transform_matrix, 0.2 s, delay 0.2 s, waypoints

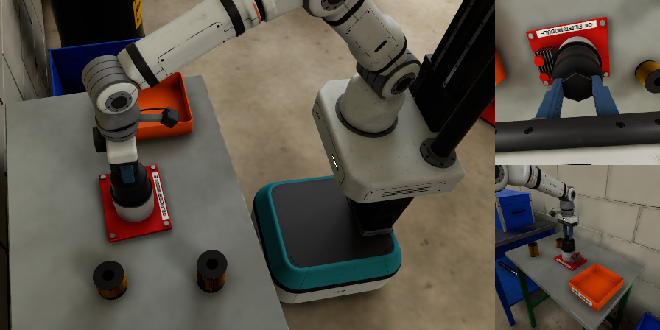R 664 186 158, 0 0 -100, -2 100 0, 35. Camera 605 702 906, -19 -54 -82, -98 20 10
matrix: -1.000 -0.023 0.004 0.664 -0.023 1.000 0.000 0.186 -0.004 0.000 -1.000 0.158; gripper: 0.035

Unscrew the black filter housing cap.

matrix: -0.592 -0.806 -0.005 0.665 -0.806 0.592 -0.008 0.186 0.009 0.000 -1.000 0.159; gripper: 0.000
